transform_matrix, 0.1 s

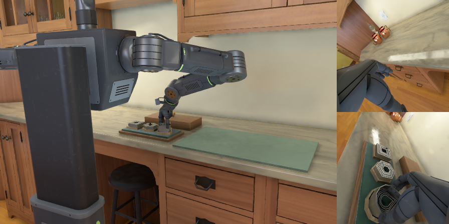R 453 -60 62, 0 0 -100, 68 73 0, 54, tips 13 6 105, 20 72 105, 5 73 105, -8 35 48, -18 34 44. L 269 541 200, 0 0 -100, -71 -70 0, 81, tips 13 10 103, 18 -89 104, 3 -90 105, -11 -90 102, -24 -88 86. Base. Camera -660 -617 403, 88 42 -22, 43 -90 -3
right matrix: -0.733 0.680 0.002 0.453 0.680 0.733 0.000 -0.060 -0.001 0.002 -1.000 0.062; gripper: 0.054; thumb: 0.013 0.006 0.105; index: 0.020 0.072 0.105; middle: 0.005 0.073 0.105; ring: -0.008 0.035 0.048; little: -0.018 0.034 0.044
left matrix: 0.704 -0.711 0.003 0.269 -0.711 -0.704 -0.003 0.541 0.005 0.000 -1.000 0.200; gripper: 0.081; thumb: 0.013 0.010 0.103; index: 0.018 -0.089 0.104; middle: 0.003 -0.090 0.105; ring: -0.011 -0.090 0.102; little: -0.024 -0.088 0.086
base: 0.000 0.000 0.000

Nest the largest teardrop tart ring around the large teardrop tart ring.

right matrix: -0.733 0.680 0.003 0.453 0.680 0.733 0.001 -0.061 -0.002 0.002 -1.000 0.061; gripper: 0.040; thumb: 0.014 0.030 0.102; index: 0.019 0.059 0.104; middle: 0.005 0.060 0.103; ring: -0.009 0.034 0.048
left matrix: 0.704 -0.710 0.003 0.269 -0.710 -0.704 -0.002 0.541 0.004 -0.001 -1.000 0.201
